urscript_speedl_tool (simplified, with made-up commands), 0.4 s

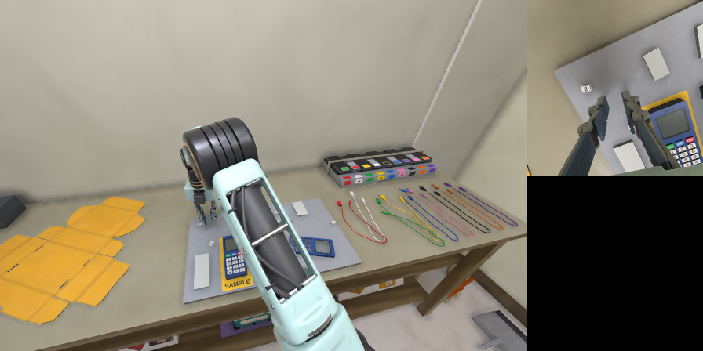R -212 593 549, 1 100 -1, 100 -1 7, 25. Base. Camera 659, 0 57 82, 100 0 0

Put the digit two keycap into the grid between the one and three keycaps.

speedl(in_tool([0.051, -0.099, 0.034, 0.00, 0.00, 0.07]), a=5)
rq_move(208)
set_base([0.000, 0.000, 0.000])
